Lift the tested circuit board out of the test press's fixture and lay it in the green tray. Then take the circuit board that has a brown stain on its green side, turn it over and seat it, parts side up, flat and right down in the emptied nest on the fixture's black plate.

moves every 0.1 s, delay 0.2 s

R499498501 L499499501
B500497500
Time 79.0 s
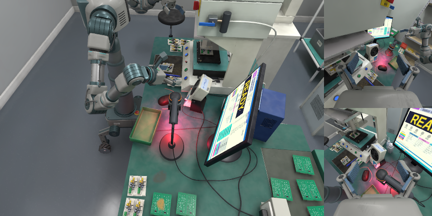C551 R509658423571547552555509417096e417690408 L517646541541519411415473455096e456681643

B499490499
B499479498
B498468498
B497459498
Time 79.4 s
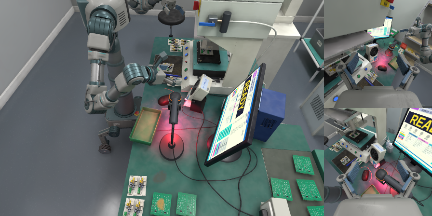C551 R509657422571547552555508417096e417690406 L517646540541519411415473455096e457681641

B496451497
B496444496
B496440496
B496437496
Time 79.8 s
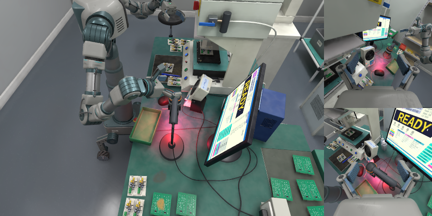C551 R507657400572547551554509416096e415690389 L516646519540519410414473456096e458682622

B496436495
B496435495
B496436496
B495439496
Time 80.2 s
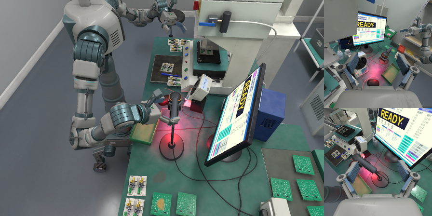C551 R504658370572547551553509416096e413690361 L515646488539519410414473457096e458681594

B496444496
B497450496
B497458497
B497467498
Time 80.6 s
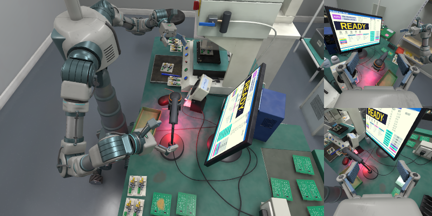C551 R501658341573547550552509415096e409690334 L514646460538519410413473458096e457681567

B498477498
B499487499
hold
hold
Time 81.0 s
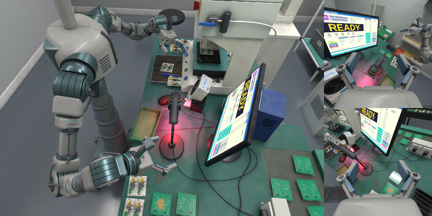C551 R499658327573547549552509415096e407689318 L513646445537520409413473458096e455681552

hold
hold
L498498497
hold
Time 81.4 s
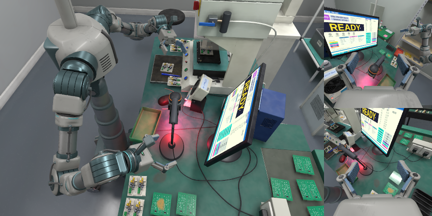C551 R500657330573547549552508415096e407689317 L513646448537519409413473459096e455681552

hold
hold
hold
hold
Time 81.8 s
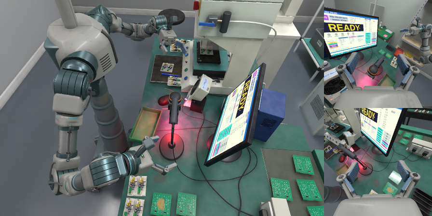C551 R500658328573547549552509415096e407690317 L513646446537519409413473459096e457681550

R499498502 L499502509501498500500
L501506517502497500500
L502512528503494500500
L503517538503492500500
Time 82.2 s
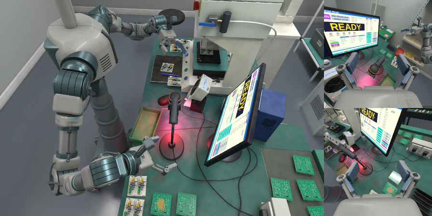C551 R500658328573547549552509415096e407690317 L513647448539520410414474457096e455681551

L503520544504491499500
L503522546505489499497
L504523547506489500500
L504523547506489500497
